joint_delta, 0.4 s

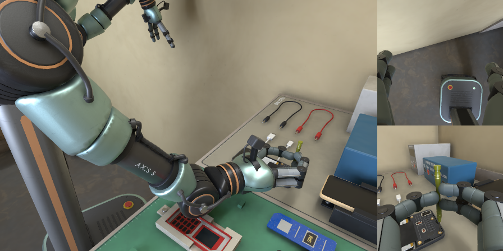R joints -42 37 80 45 49 88, 336 -521 79, 98 -17 0, -17 -98 2, 0, tips 0 -10 130, 12 6 131, -12 6 131. L joints -4 2 129 1 -103 91, 439 242 161, 37 0 -93, 0 -100 0, 126, tips 0 75 145, 12 -74 147, -12 -74 147. Torso joints 794. Base. Camera -75 -741 398, 47 72 -51, 84 -55 0

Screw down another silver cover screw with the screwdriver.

R521403585752497203500t500516492i500483487m500482483 L501499500499499499500 B500500500
